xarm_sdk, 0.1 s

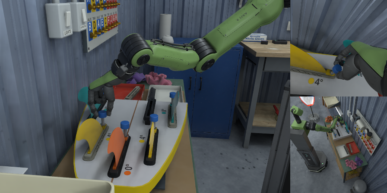R 534 -547 159, 0 0 -100, 20 -98 0, 5, tips 5 34 125, 26 63 126, 6 45 70, -10 41 62. Base. Camera 1045 -51 485, -77 -52 -36, -56 83 1
arm.set_servo_cartesian([533.7, -547.1, 158.6, 179.9, 0.1, 11.6])
arm.set_gripper_position(43)
arm.move_thumb(4.8, 33.8, 124.5)
arm.move_index(25.6, 62.7, 125.9)
arm.move_middle(6.5, 44.5, 70.0)
arm.move_ring(-10.0, 40.8, 62.2)
base.move(0.0, 0.0, 0.0)

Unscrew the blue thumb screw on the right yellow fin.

arm.set_servo_cartesian([533.5, -547.5, 157.9, 179.9, 0.1, 11.6])
arm.set_gripper_position(0)
arm.move_thumb(2.9, 41.7, 123.5)
arm.move_index(26.5, 55.2, 124.4)
arm.move_middle(6.5, 44.5, 70.1)
arm.move_ring(-9.9, 40.8, 62.3)
